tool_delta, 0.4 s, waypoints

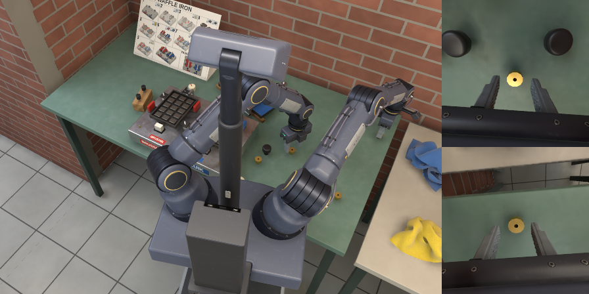R 630 1232 1038, 0 100 0, -50 0 -86, 48. L 265 1230 960, 0 100 1, 87 -1 50, 48. Base. Camera 2096, -1 79 61, 100 1 0

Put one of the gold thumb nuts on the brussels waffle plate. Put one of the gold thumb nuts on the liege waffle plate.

R501500518 L500499520 B500500500
